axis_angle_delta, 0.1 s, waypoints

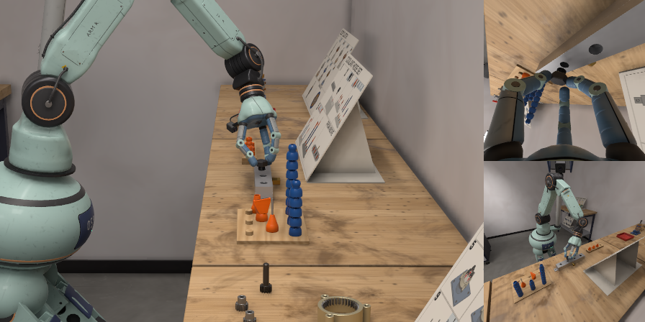R 475 -16 936, 20 -51 -83, 95 29 5, 21, tips 0 -32 149, 9 5 147, -10 6 147. Base. Camera 405 -1854 1410, 1 97 -25, 100 -1 0

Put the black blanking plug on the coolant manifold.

position: 0.2 0.1 -1.0; rotation: -0.99 0.16 -0.01 1.3; gripper: 0.6; thumb: 0.0 0.4 -0.1; index: -0.3 -0.5 -0.2; middle: 0.0 0.0 0.0
base: 0.0 0.0 0.0
